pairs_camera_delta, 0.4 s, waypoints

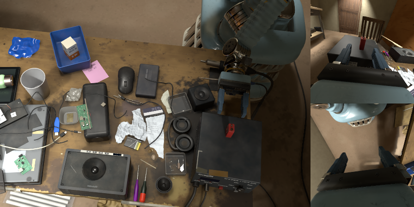R 137 -676 1254, -3 46 89, -11 88 -46, 94. L 236 22 1050, -17 89 -43, -99 -16 5, 62. Camera 1092, 3 -46 -89

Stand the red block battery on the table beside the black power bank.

R: position x=+0 y=+0 z=+0 rotation rx=+0.0 ry=+0.0 rz=+0.0 | L: position x=-12 y=+59 z=-18 rotation rx=-0.3 ry=-0.8 rz=-1.5
